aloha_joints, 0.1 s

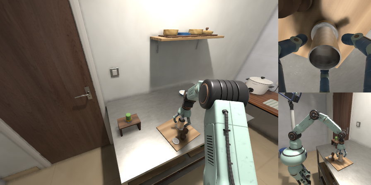R joints 28 41 87 3 49 -42, 497 -265 94, 0 0 -100, 98 21 0, 67, tips 0 -42 146, 36 20 146, -36 21 146. Torso joints 311. Base. Camera 56 189 733, 81 -20 -55, -24 -97 0
[0.485, 0.707, 1.513, 0.055, 0.848, -0.735, 0.47, 0.000, -0.042, 0.146, 0.036, 0.020, 0.146, -0.036, 0.021, 0.146, 0.311, 0.000, 0.000, 0.000]

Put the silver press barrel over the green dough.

[0.485, 0.707, 1.513, 0.055, 0.848, -0.735, 0.43, 0.000, -0.037, 0.146, 0.032, 0.018, 0.146, -0.032, 0.019, 0.147, 0.311, 0.000, 0.000, 0.000]
